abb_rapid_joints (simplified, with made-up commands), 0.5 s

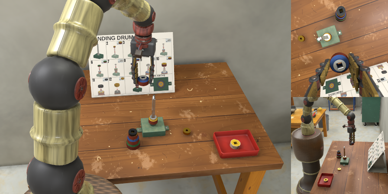R joints 11 20 25 81 0 53 -10, 647 -121 1034, 1 0 -100, 3 100 0, 48. Torso joints 256. Camera -368 -258 1783, 76 10 -64, 13 -99 1
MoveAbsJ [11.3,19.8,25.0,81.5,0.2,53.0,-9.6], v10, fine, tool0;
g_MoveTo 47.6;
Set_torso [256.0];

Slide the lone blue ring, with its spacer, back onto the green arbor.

MoveAbsJ [17.2,14.0,27.4,88.4,-0.2,50.0,-14.7], v200, fine, tool0;
g_MoveTo 38.2;
